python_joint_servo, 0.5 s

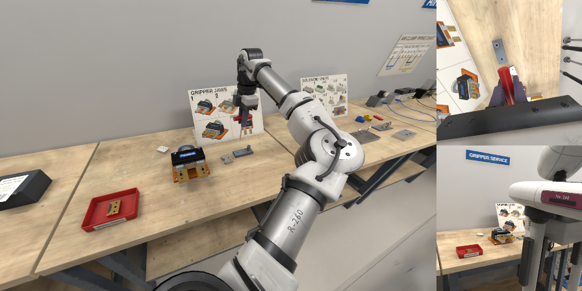R joints 74 110 -76 71 -74 109 -83, 705 -334 1089, 0 1 -100, -100 8 0, 17. Torso joints 579. Base. Camera 250 -33 1384, 73 -31 -61, -39 -92 0
arm.servo_j([1.289, 1.912, -1.330, 1.239, -1.300, 1.900, -1.457])
arm.gripper.move(0.017)
torso.move(0.579)
base.move(0.000, 0.000, 0.000)

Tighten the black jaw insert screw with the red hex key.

arm.servo_j([1.202, 1.847, -1.426, 0.977, -1.415, 1.840, -1.679])
arm.gripper.move(0.001)
